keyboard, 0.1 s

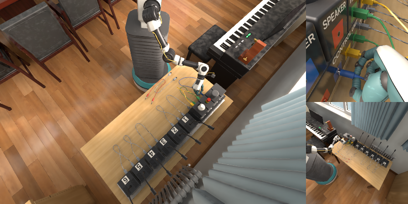R 407 1168 507, 35 85 -39, -73 0 -68, 0, tips 18 37 105, 22 54 107, 7 43 69, -10 40 61, -21 40 55. Base. Camera 1199, 0 94 35, 100 0 0

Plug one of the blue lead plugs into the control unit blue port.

> d2 s2 e1 middle 0 0 -1 ring 0 0 -1 little 0 1 -2 B 0 0 -0.1
